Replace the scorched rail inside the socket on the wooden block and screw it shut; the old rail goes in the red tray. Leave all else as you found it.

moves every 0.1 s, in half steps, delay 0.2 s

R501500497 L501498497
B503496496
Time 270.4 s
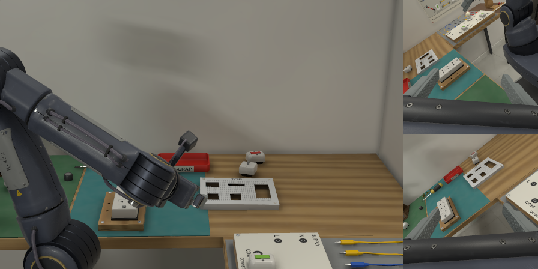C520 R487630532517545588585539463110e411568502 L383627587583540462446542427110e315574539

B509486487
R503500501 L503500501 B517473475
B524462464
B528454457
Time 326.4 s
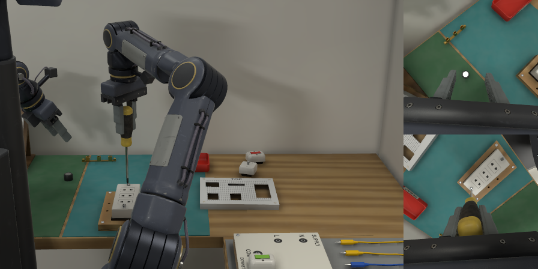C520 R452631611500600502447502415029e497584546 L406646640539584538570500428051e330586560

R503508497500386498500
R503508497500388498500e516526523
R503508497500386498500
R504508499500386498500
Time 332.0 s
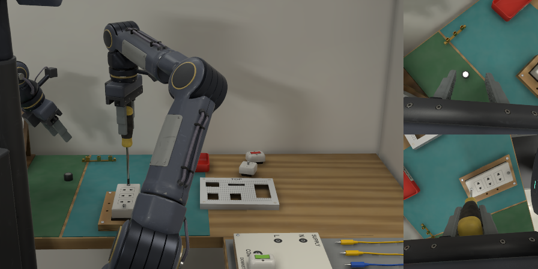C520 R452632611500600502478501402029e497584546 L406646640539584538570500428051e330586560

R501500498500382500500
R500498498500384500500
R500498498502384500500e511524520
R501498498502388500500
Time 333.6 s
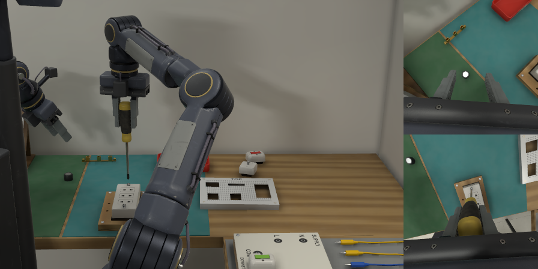C520 R452628611499600500598501481029e501591552 L406646640539584538570500428051e330586560

R503496497498598500500
R503500497498600500500e496490493
R503500497500604500500
R503498497500604500500
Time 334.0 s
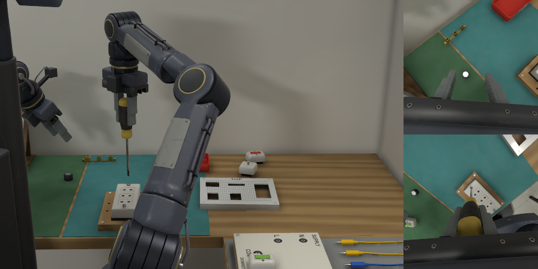C520 R453626611499600500571501429029e498588550 L406646640539584538570500428051e330586560

R501498496498602500500
R501498498498602500500
R503498497498604500500
R503498497498604500500e490492492
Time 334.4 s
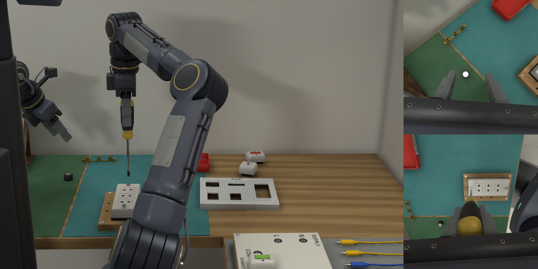C520 R453626610499600500501500400029e497585547 L406646640539584538570500428051e330586560

R501500498500604498500
R503500497500602498500
R503498497498604500500
R503498497498602500500
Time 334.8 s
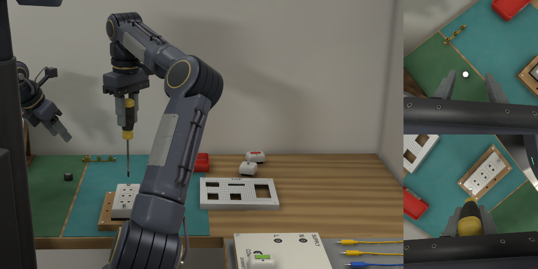C520 R453627611499600500430499429029e494582545 L406646640539584538570500428051e330586560

R501498498500602500500e490492494
R503498497500604500500
R503500497500604500500
R503500497500602498500
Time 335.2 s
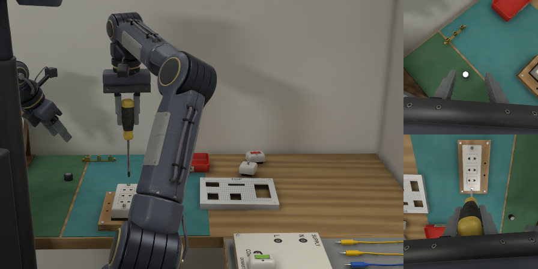C520 R454627610499600499400499499029e491580542 L406646640539584538570500428051e330586560

R501498498498604499500
R503498497498604500500
R503498497500604500500
R503498497500604500500
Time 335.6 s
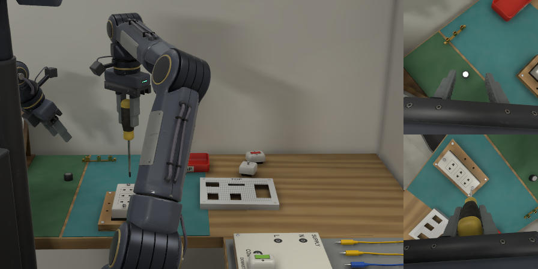C520 R454627610499600499428500570029e488578540 L406646640539584538570500428051e330586560

R503498497500604498500e491496496
R503500497500600498500
R501500498500592500500
R501498498500574500500
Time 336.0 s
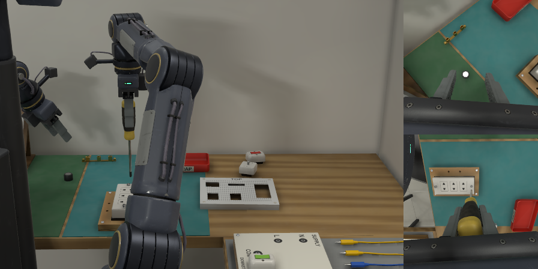C520 R454627610499600499499501600029e485576539 L406646640539584538570500428051e330586560

R503498497500550500500
R501498498500526500500
hold
R501498498
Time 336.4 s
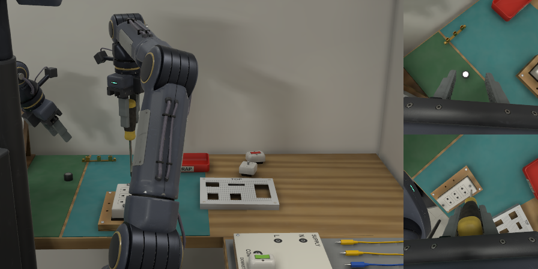C520 R455627610499600499552501585029e483575537 L406646640539584538570500428051e330586560

R501498498500500500500
R501498498500498500500
R500500498500484500500
R499502496500466500500
R497506497500448500500
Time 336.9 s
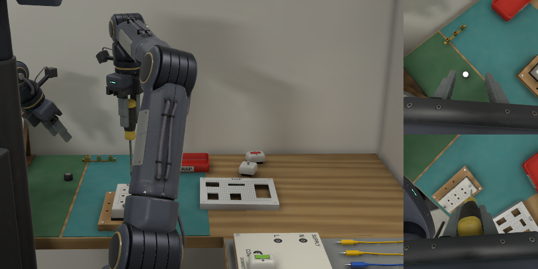C520 R455627610499600499555502584029e482575538 L406646640539584538570500428051e330586560

R495506497502434500500
R493508498502428500500
R495506497500432500500
R498506499500444500500
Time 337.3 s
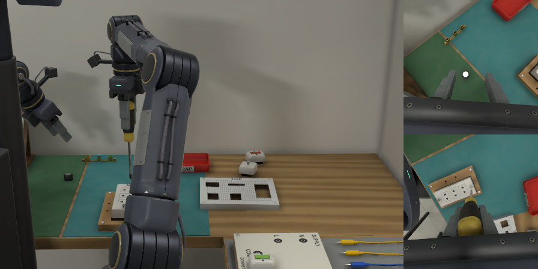C520 R454628610500600499520501598029e484576538 L406646640539584538570500428051e330586560

R498504499500458500500
R499506496500476500500
R501508498
R501510498500500500500
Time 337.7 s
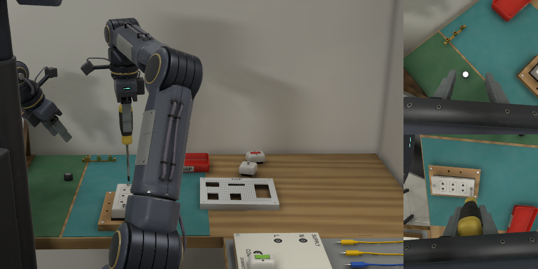C520 R453630610500600499477501597029e485576540 L406646640539584538570500428051e330586560

R501512498500494500500
R501508498500464500500
R501506498500432500500
R501506498500414498500e517512512
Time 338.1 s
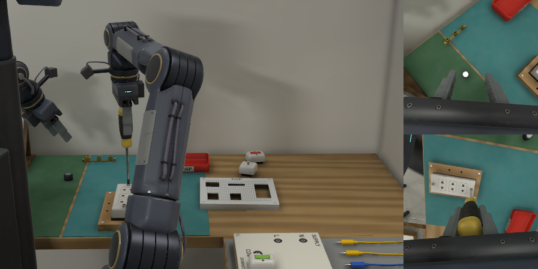C520 R452632610500600499473501596029e485577540 L406646640539584538570500428051e330586560

R501506498500410498500
R504504499498412500500
R504504499500412500500
R501504498500412500500
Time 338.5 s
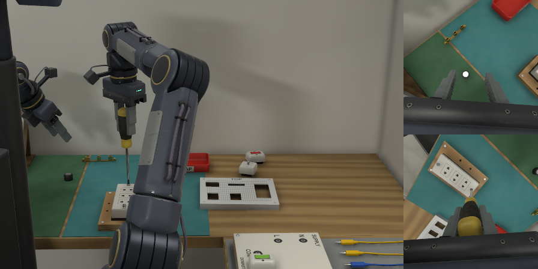C520 R452632610501600500424501565029e488578541 L406646640539584538570500428051e330586560

R501504498500414498500
R501504498500412498500
R503504497500412500500
R503504497500414500500
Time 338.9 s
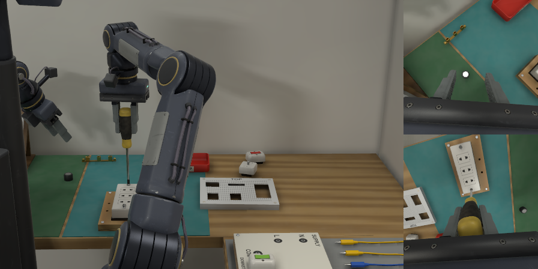C520 R452632611501600500400501505029e491580543 L406646640539584538570500428051e330586560

R501504498500410498500e516516515
R501504498500412498500
R504504499500412500500
R503504497500412500500
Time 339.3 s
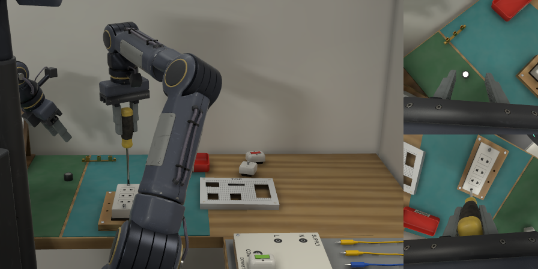C520 R452632610501600501418501443029e494582544 L406646640539584538570500428051e330586560

R501504498500410498500
R501504498500410498500
R501504498500412498500
R501504498500412498500e514518515
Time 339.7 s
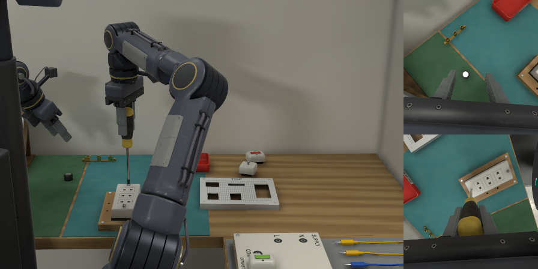C520 R452632611500600501471501404029e497584546 L406646640539584538570500428051e330586560

R503504497500414500500
R504504499500414500500
R501504498500412498500
R501504498500410498500
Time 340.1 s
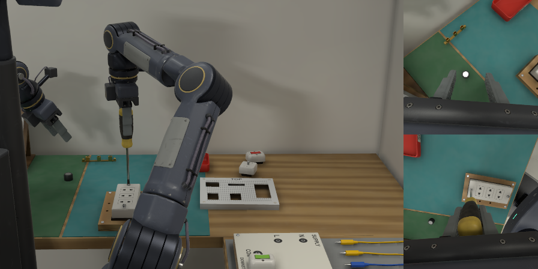C520 R452632611499600501536501407029e500587548 L406646640539584538570500428051e330586560

R503504497500412500500
R503504497500412500500e512522516
R501504498500418500500
R502504500500448500500
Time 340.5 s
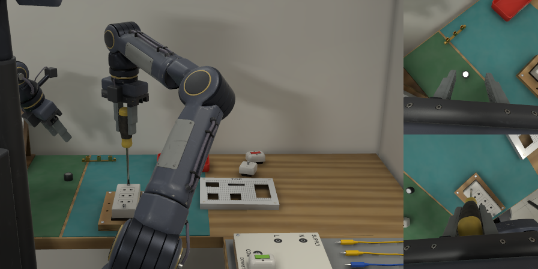C520 R452632610499600500586501448029e501590551 L406646640539584538570500428051e330586560

R502504500500482500500
hold
R501504498
R501502498
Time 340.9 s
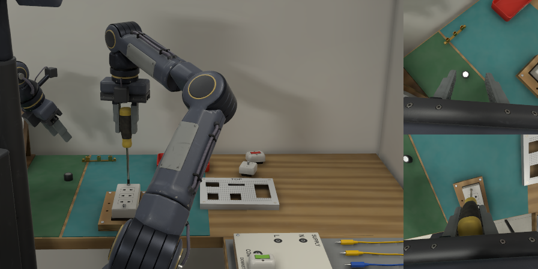C520 R452632611499600500599501486029e502593553 L406646640539584538570500428051e330586560

R501494498
R501486498500508500500
R501486498502550500500
R501494498502594500500
R501498498500610500500
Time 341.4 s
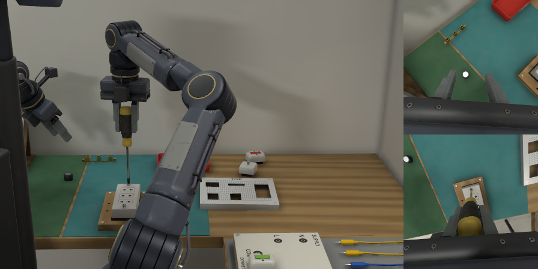C520 R452631611499600500599501484029e502592553 L406646640539584538570500428051e330586560

R501498498500614500500e489486490
R501498498500616500500
R501498498500618500500
R501498498500616500500
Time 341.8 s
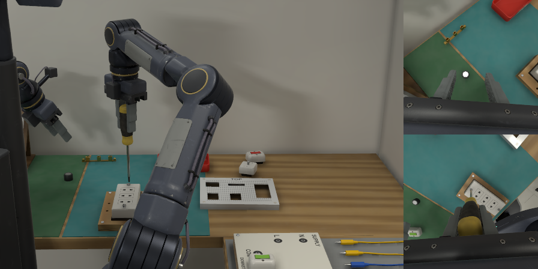C520 R453630611499600501559501419029e500588549 L406646640539584538570500428051e330586560

R500498498500616500500
R501498498502620500500e487486491
R501498496502616500500
R501498496500618500500
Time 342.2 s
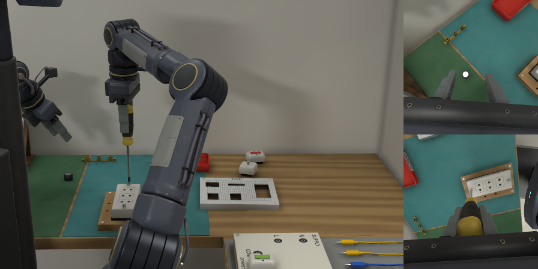C520 R453630611500600501473501404029e496584546 L406646640539584538570500428051e330586560

R501498498500618502500
R501498498500618502500
R501498498500616500500
R501498498500616500500
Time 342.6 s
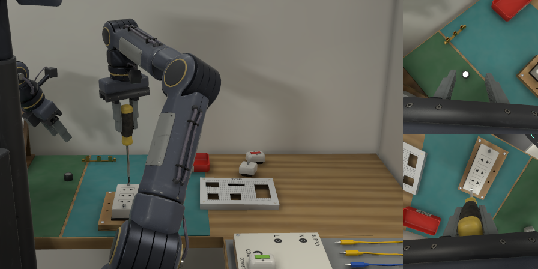C520 R453630611501600501408501460029e493581544 L406646640539584538570500428051e330586560

R501498498502618500500e488494493
R501498498502618500500
R501498498500616500500
R499498496500618502500
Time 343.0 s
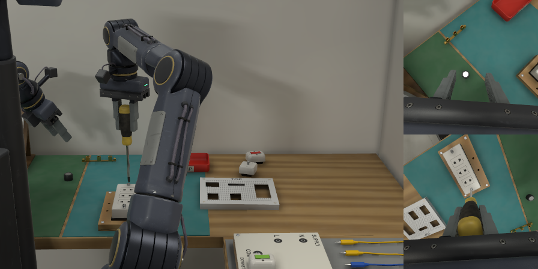C520 R453630611501600500411502546029e489579542 L406646640539584538570500428051e330586560

R499498496502618501500
R501498498500616500500
R501500498500608500500
R501506498500568500500
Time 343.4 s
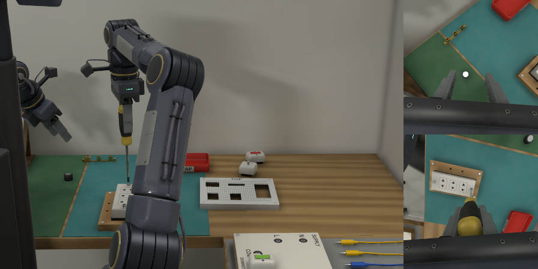C520 R452630610500600499480501598029e485577540 L406646640539584538570500428051e330586560

R501512498500516500500
R501508498500462500500
R501502498500420500500e519508510
R501502498500404500500
